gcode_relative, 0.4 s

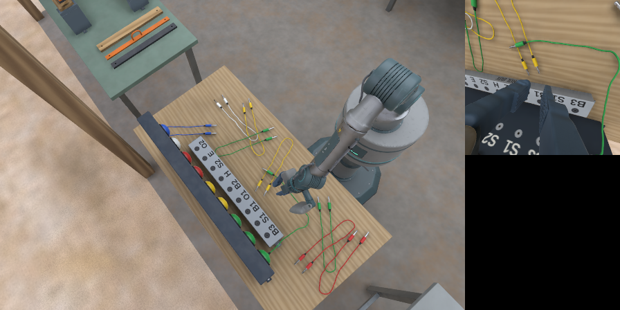R 586 -27 157, 27 -26 -93, 25 95 -19, 23. Base. Camera 836 157 1382, -15 -33 -93, -78 61 -9

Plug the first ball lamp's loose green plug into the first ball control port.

G91 G1 X-9.7 Y-17.8 Z-5.7 A-8.9 B7.9 C10.4 S23.3
